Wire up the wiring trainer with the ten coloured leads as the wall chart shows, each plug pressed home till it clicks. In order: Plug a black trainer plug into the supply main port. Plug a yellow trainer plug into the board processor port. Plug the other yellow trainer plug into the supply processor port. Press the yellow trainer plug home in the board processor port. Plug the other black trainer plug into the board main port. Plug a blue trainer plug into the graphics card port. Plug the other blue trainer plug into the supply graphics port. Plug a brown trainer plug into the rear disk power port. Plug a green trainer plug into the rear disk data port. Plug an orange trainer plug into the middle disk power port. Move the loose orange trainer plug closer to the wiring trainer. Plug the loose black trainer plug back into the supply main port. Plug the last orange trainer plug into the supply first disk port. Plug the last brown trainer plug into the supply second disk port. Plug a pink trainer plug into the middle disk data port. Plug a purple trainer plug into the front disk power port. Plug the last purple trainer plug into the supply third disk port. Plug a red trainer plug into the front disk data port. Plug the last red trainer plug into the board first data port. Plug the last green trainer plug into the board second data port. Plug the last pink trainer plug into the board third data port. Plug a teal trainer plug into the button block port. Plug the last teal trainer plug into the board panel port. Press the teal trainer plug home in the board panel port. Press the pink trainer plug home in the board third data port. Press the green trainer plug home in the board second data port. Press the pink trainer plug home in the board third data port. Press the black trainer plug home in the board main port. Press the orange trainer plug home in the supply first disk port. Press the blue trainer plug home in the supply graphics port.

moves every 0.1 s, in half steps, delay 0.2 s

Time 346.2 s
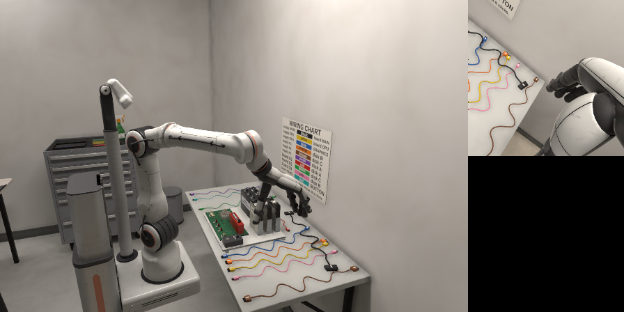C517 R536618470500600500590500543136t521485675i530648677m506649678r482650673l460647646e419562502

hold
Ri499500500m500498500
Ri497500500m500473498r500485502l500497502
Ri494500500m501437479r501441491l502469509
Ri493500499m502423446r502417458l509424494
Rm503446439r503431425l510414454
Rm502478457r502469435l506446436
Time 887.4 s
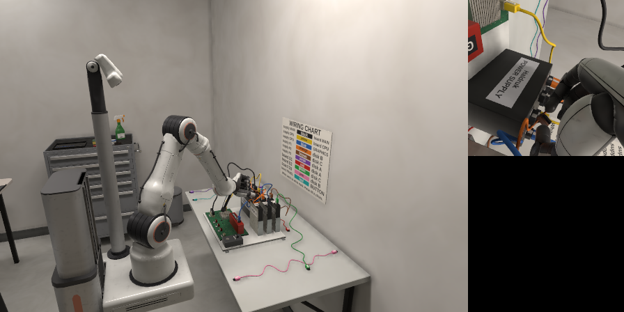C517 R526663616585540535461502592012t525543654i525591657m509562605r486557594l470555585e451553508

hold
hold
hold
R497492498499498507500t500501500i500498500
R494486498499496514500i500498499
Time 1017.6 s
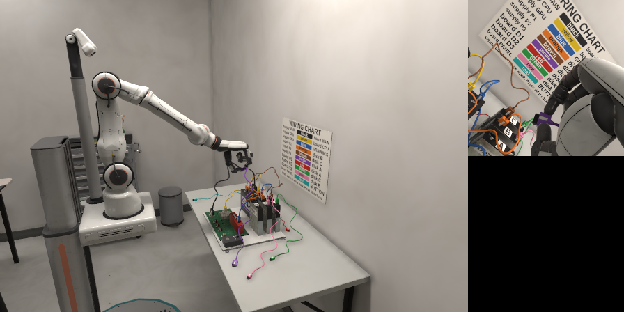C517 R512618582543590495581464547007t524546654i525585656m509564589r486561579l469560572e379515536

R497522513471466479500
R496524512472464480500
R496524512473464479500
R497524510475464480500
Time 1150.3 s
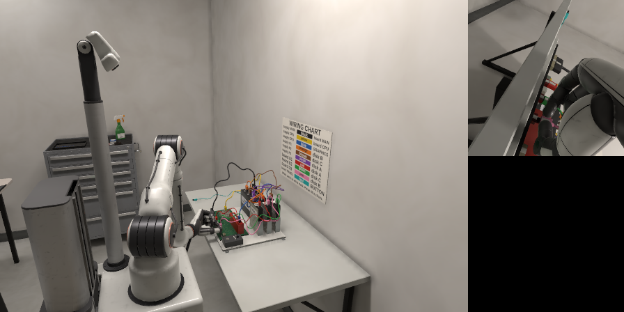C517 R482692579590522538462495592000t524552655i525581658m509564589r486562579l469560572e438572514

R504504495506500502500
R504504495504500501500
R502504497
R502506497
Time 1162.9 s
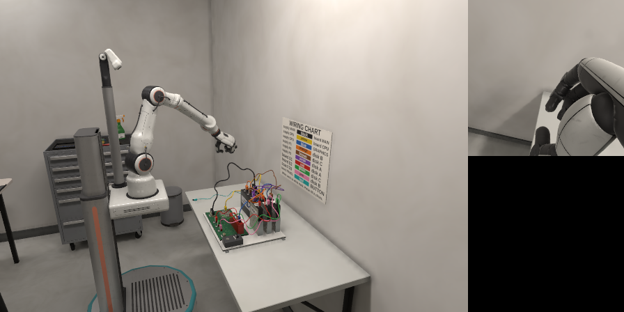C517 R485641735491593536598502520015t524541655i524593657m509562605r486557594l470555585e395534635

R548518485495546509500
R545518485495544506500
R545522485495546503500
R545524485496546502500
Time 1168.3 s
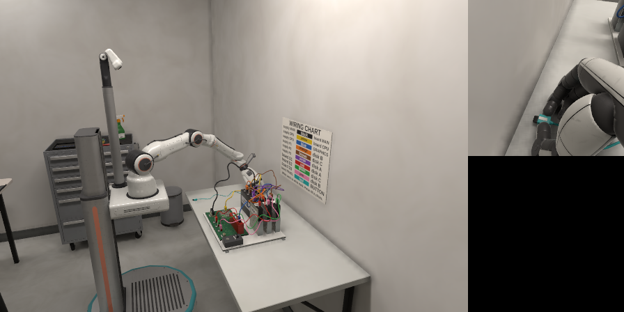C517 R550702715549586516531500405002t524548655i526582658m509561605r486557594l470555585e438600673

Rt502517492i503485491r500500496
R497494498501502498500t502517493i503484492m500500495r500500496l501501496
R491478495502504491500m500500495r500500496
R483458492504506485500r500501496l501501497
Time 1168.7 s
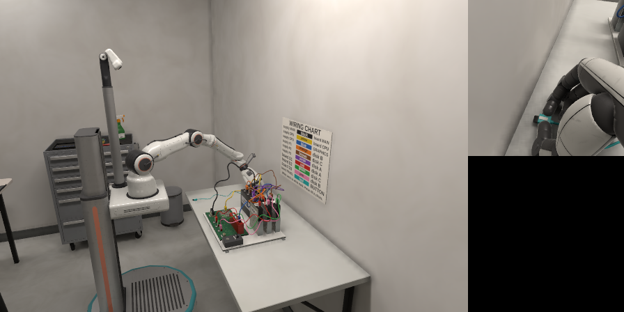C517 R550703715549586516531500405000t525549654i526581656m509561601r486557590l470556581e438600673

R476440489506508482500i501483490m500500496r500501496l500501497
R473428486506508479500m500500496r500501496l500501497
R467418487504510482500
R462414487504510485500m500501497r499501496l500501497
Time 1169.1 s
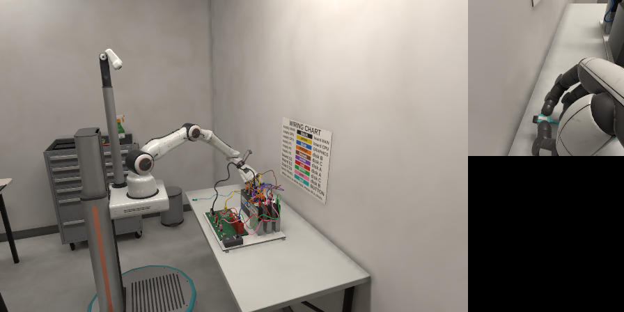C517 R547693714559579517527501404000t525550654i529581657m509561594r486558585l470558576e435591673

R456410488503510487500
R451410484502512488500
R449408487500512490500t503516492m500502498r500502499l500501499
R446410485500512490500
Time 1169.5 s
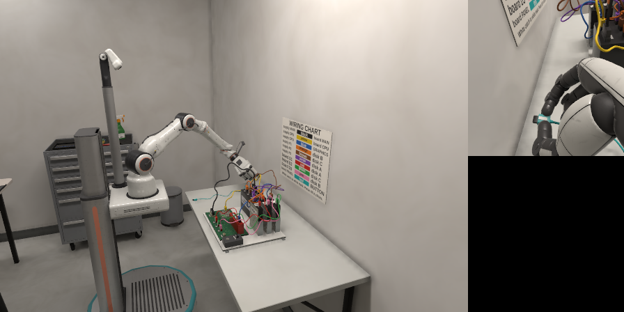C517 R539674711569571516521501402000t524550654i529580657m509562591r486559580l469559573e428575670

R443412485502510491500
R441414484502510491500
R438414484499510492500
R438418481499510492500
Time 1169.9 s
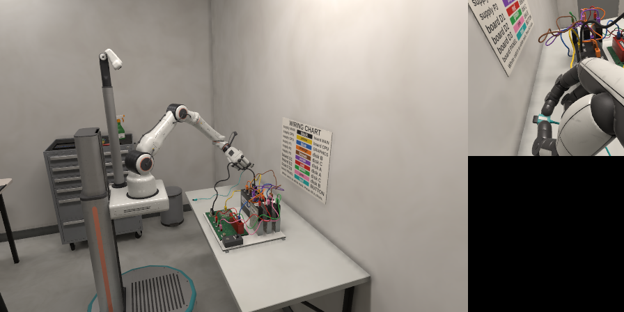C517 R527654708574566512514502401001t525550654i529580656m509564589r486560580l469560572e418561666

R437418480501510493500
R435420479501508493500
R435420479501508493500
R433420478501508493500
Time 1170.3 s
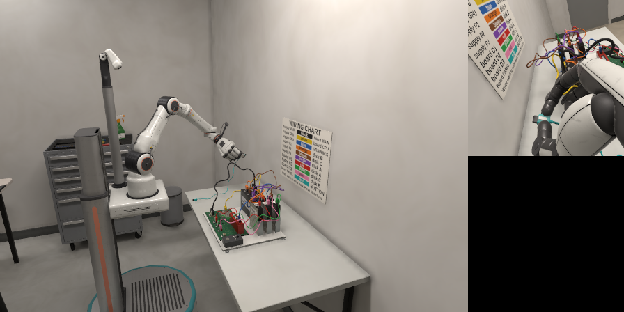C517 R514636704579561508509502400001t525550654i529580657m509564589r486560580l469560572e408550660

R433420478498508493500
R432422476498508493500
R435424476501508493500t504516492r499501499
R436422477501506493500
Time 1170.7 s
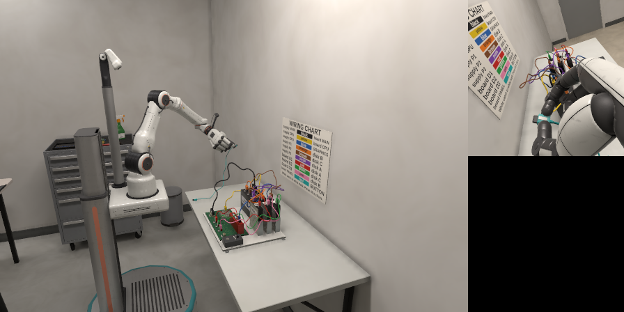C517 R500619699582557505505501400001t525550654i529580657m509564589r486560580l469560572e397541651

R438422479499506492500
R439422477499506492500
R447428481500504490500
R455430482500504490500
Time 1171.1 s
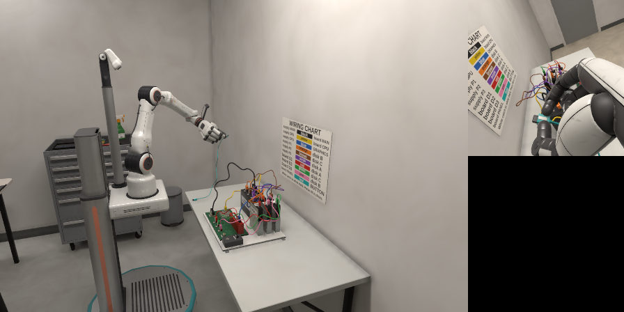C517 R486602695585552502502502400001t525550654i529580657m509564589r485561579l469560572e388534641

R467436487499504492500
R475438490499504492500
R483440492499502492500
R492442494500500490500
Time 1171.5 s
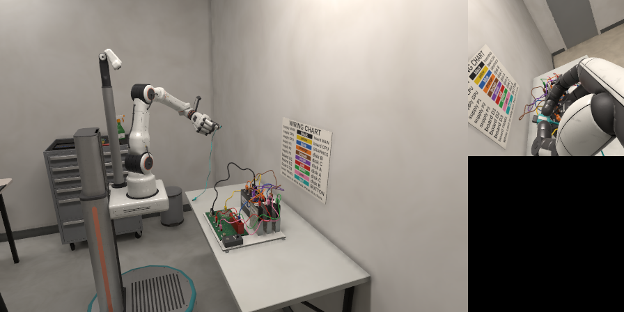C517 R477588691589546501500502400001t525550654i529580657m509564589r485561579l469560572e382531633

R500444497500500490500
R504442498499498492500
R508446499499496492500
R513446500500494490500
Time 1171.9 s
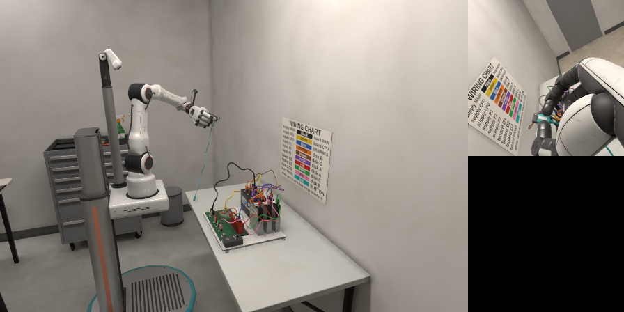C517 R476575691591541502501502400001t525550654i529580657m509564589r485561579l469560572e380530629

R517442501500494490500
R520438501500492490500t504517492
R526432503502492491500
R530424504502490491500
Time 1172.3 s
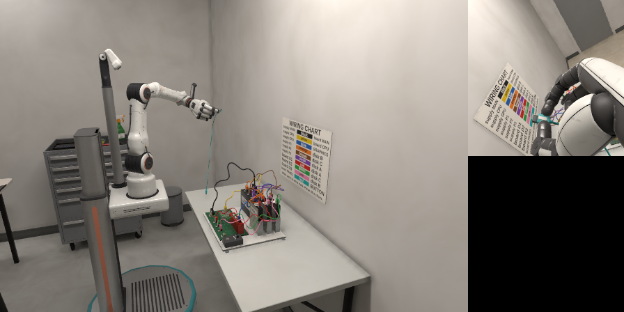C517 R479562692593535506506501400001t525550654i529580657m509564589r485561579l469560572e379530626

R536418503502490488500
R540414504502488488500
R543410506502486488500
R542412505503486490500
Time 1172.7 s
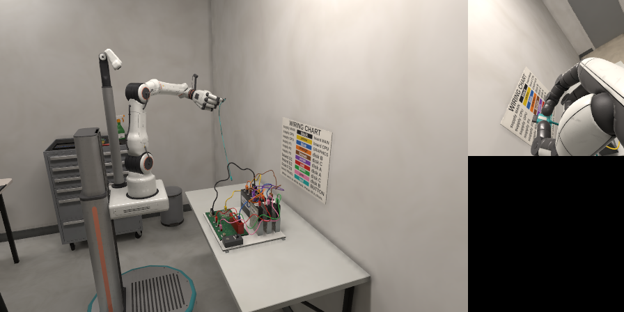C517 R486545693595529513513502401001t526550654i529580657m509564589r485561579l469560572e379529623

R543410504503486490500
R542410502502486491500
R543408501502486491500
R538412500503486490500t505517492
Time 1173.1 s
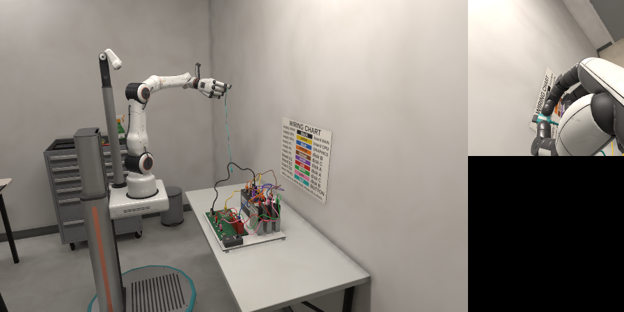C517 R496526696595522522523502403001t526550654i529580657m509564589r485561579l469560572e379529623

R537414499503486490500
R532424498502488491500
R525434497502490494500
R520448498501492496500
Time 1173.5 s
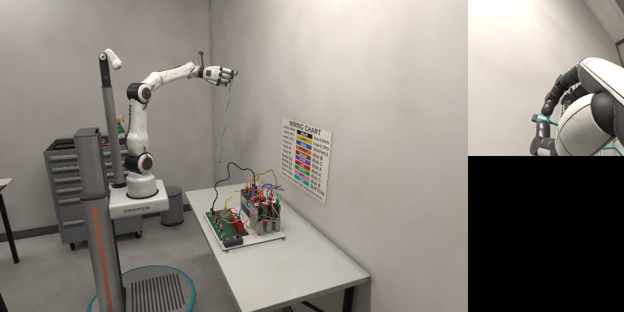C517 R504507697593517532532502405001t527550654i529580656m509564589r485561579l469560572e381530624

R510468497
hold
hold
hold
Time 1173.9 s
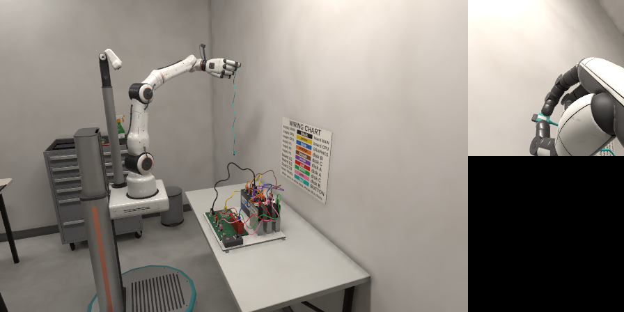C517 R508498697592515536536502407001t527550654i529580656m509564589r485561579l469560572e383530625

R500500497501500498500
hold
hold
R498498496
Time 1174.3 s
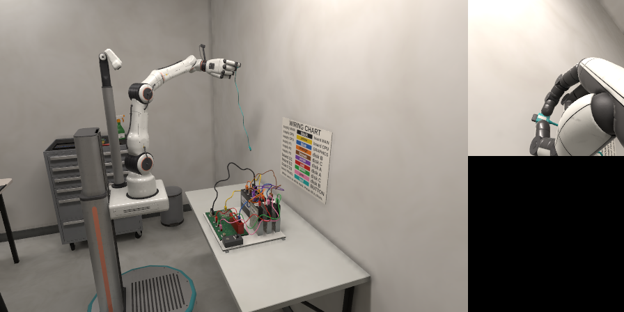C517 R508498697592514536536502407001t527550654i529580656m509564589r485561579l469560572e382530625

hold
hold
hold
hold
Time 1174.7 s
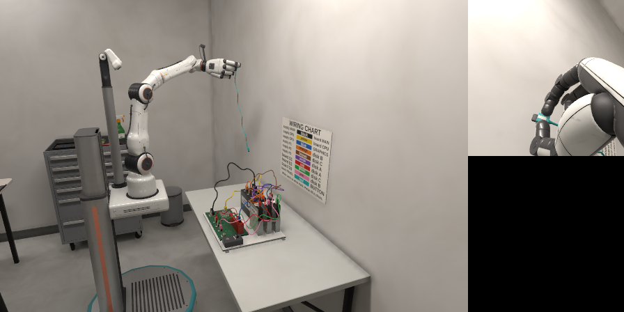C517 R508498697592514536536502407001t527550654i529580656m509564589r485561579l469560572e382530625

hold
hold
hold
hold
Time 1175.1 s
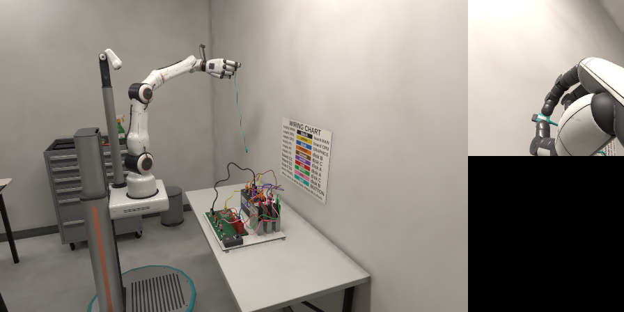C517 R508498697592514536536502407001t527550654i529580656m509564589r485561579l469560572e382530625

hold
hold
hold
hold
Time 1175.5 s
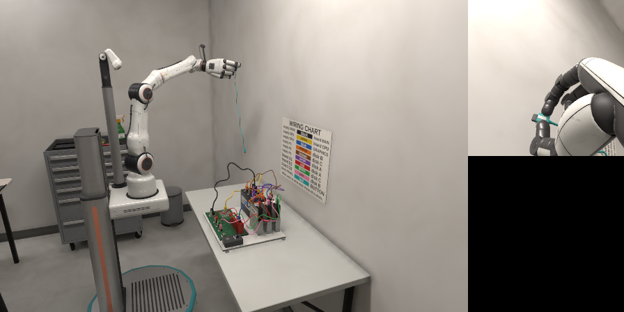C517 R508498697592514536536502407001t527550654i529580656m509564589r485561579l469560572e382530625

hold
hold
hold
hold
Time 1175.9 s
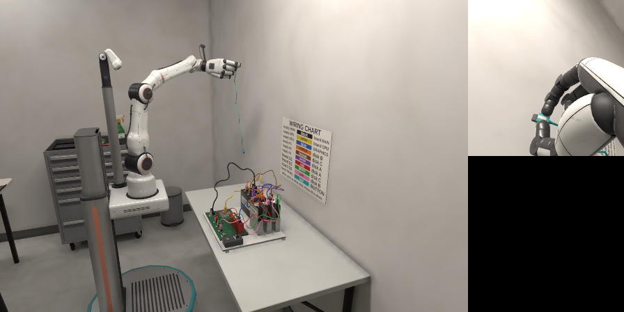C517 R508498697592514536536502407001t527550654i529580656m509564589r485561579l469560572e382530625

hold
hold
hold
hold
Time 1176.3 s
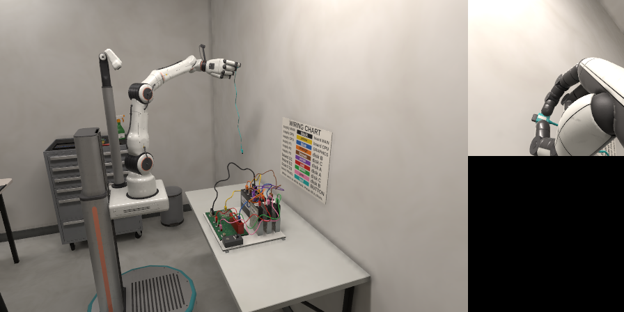C517 R508498697592514536536502407001t527550654i529580656m509564589r485561579l469560572e382530625

hold
hold
hold
hold
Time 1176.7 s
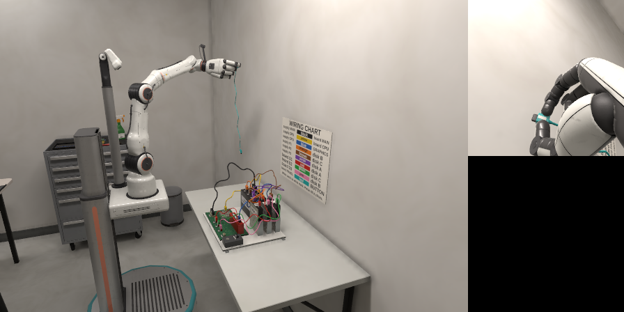C517 R508498697592514536536502407001t527550654i529580656m509564589r485561579l469560572e382530625

hold
hold
hold
hold
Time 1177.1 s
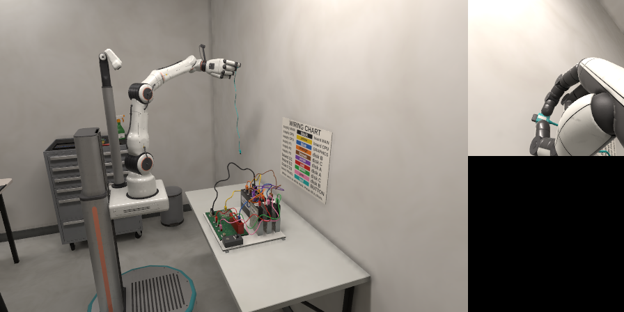C517 R508498697592514536536502407001t527550654i529580656m509564589r485561579l469560572e382530625

hold
hold
hold
hold
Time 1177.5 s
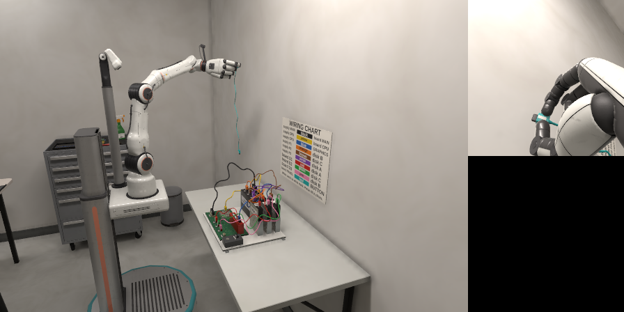C517 R508498697592514536536502407001t527550654i529580656m509564589r485561579l469560572e382530625

hold
hold
hold
hold
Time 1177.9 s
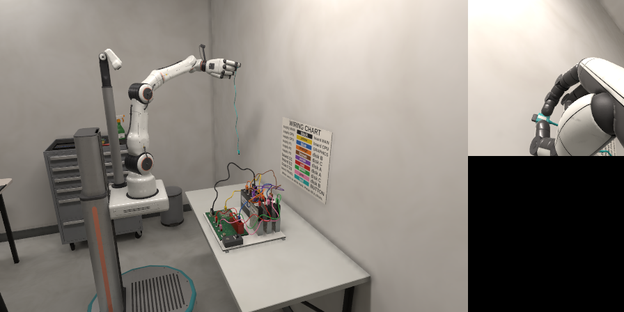C517 R508498697592514536536502407001t527550654i529580656m509564589r485561579l469560572e382530625

hold
hold
hold
hold
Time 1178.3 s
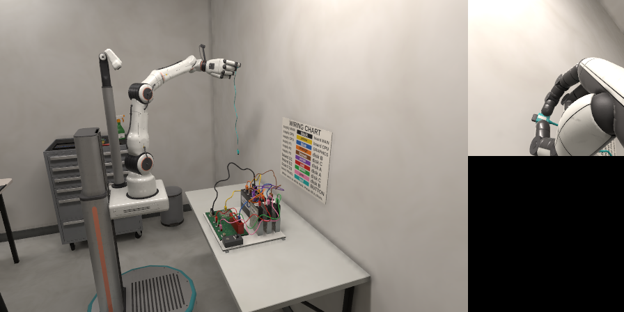C517 R508498697592514536536502407001t527550654i529580656m509564589r485561579l469560572e382530625

hold
hold
hold
hold
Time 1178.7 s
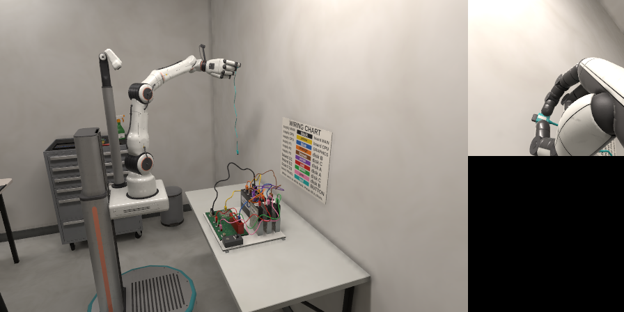C517 R508498697592514536536502407001t527550654i529580656m509564589r485561579l469560572e382530625

hold
hold
hold
hold
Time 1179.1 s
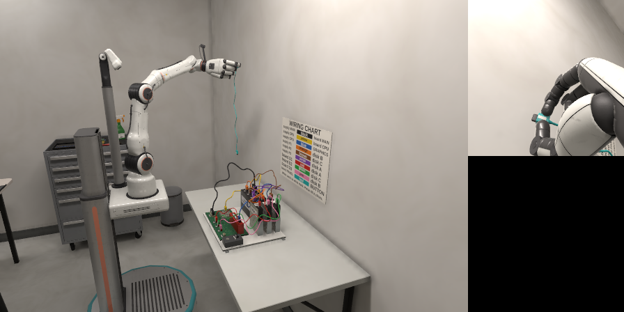C517 R508498697592514536536502407001t527550654i529580656m509564589r485561579l469560572e382530625

hold
hold
hold
hold
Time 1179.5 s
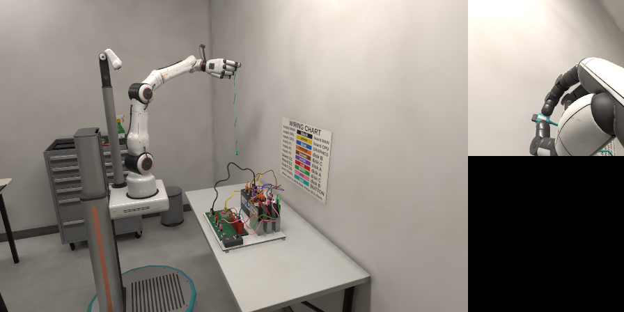C517 R508498697592514536536502407001t527550654i529580656m509564589r485561579l469560572e382530625

hold
hold
hold
hold
